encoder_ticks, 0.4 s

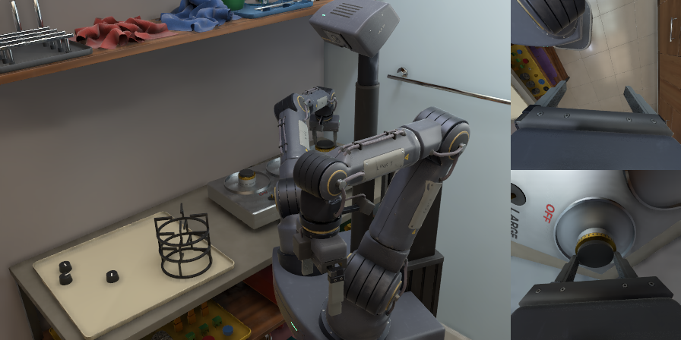R joints 114 47 -30 41 40 62 -14, -287 -786 939, -17 -29 -94, 86 -51 0, 66. L joints 38 -31 21 108 -8 94 -20, 217 306 1169, 0 0 -100, 0 100 0, 110. Torso joints 509. Base. Camera 531 1015 1781, -25 -86 -44, -95 30 -5
3339,2583,1711,2512,2499,2749,1893,66,2479,1701,2290,3279,1953,3118,1824,110,509,0,0,2048

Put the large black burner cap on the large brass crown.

3339,2590,1712,2510,2500,2745,1893,56,2479,1701,2291,3279,1953,3118,1824,110,509,0,0,2048
